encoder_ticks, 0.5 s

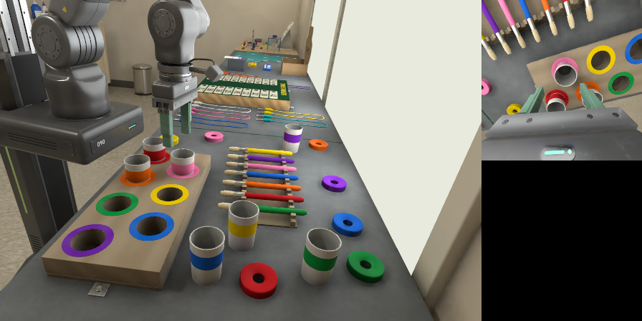R joints 3 31 115 0 34 -3, 394 -85 122, 0 0 -100, 0 -100 0, 72. Torso joints 458. Camera 693 -635 382, -23 86 -46, 95 30 7
2085,2401,3358,2044,2434,2014,72,458

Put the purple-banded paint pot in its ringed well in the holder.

1918,2458,3234,2050,2500,2176,72,458
